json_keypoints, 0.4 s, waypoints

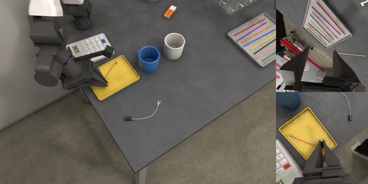R 347 -307 828, 29 36 -89, 94 -26 20, 9. L 320 303 918, 54 -5 -84, -52 76 -39, 75. Camera 744 -347 1489, -44 17 -88, 36 93 0
{"right": {"points": [312.5, -350.2, 934.4, 333.3, -303.1, 825.0, 360.8, -310.8, 830.8]}, "left": {"points": [254.8, 310.1, 1018.8, 295.1, 339.6, 899.8, 344.7, 267.4, 936.6]}}

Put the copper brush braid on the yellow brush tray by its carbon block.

{"right": {"points": [314.2, -351.0, 926.0, 336.9, -304.5, 816.9, 361.1, -311.3, 822.1]}, "left": {"points": [254.8, 310.0, 1018.8, 295.2, 339.5, 899.8, 344.7, 267.3, 936.7]}}
